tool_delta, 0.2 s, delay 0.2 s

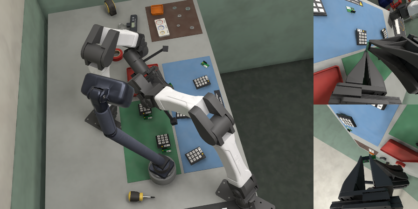R -46 1216 885, 25 51 82, -76 63 -16, 17. L -66 1219 911, 55 55 -62, -31 -56 -77, 1. Camera 1316, -7 83 56, 100 8 0

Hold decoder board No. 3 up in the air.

R500500500500500500544 L500500500500500500499
